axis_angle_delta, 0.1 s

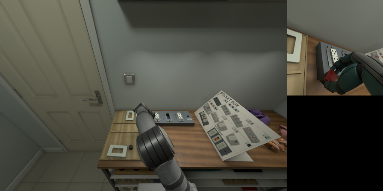R 536 105 96, 0 0 -100, 71 -70 0, 25, tips 13 21 104, 20 59 105, 5 59 105. Base. Camera 28 159 677, 82 0 -57, 0 -100 0

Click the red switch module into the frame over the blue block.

position: 2.4 -7.2 1.1; rotation: 0.00 0.00 -1.00 20.0; gripper: 1.1; thumb: 0.1 1.3 -0.3; index: 0.0 -0.5 -0.1; middle: 0.0 -0.8 -0.2
base: 0.0 0.0 0.0
